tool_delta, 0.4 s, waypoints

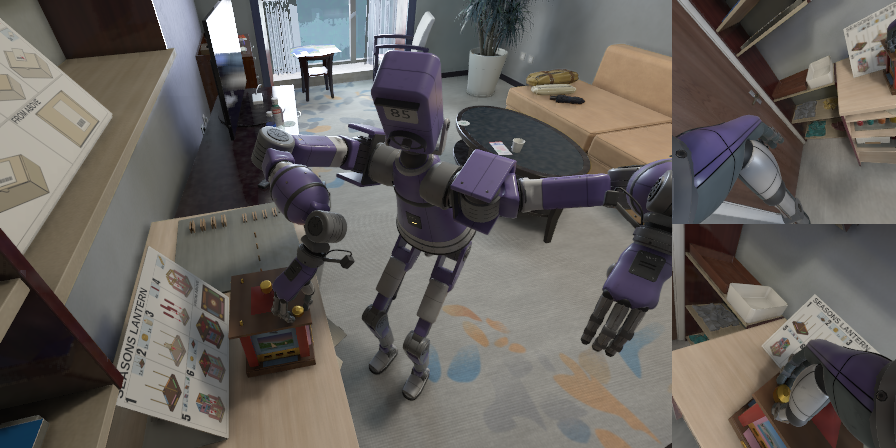R -117 684 518, 2 100 2, -84 2 -55, 26, tips 14 26 124, 23 67 125, 6 68 125, -11 43 56. L 426 525 371, 0 100 0, 66 0 75, 96, tips 15 12 123, 21 -106 124, 4 -106 125, -13 -107 122. Base. Camera 893, -3 63 77, 100 4 0

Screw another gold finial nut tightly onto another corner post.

R499500500501498402501t500499500i500500500m500501500r500499502 L500500500500500500500 B500500500
